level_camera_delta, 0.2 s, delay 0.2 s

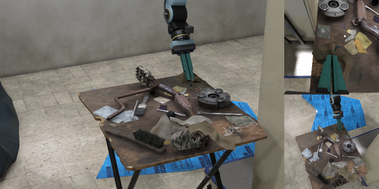R 146 622 1437, 16 79 -59, -96 0 -27, 3. Camera 638, -2 43 90, 100 4 0

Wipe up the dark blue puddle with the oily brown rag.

R505501510500500500503
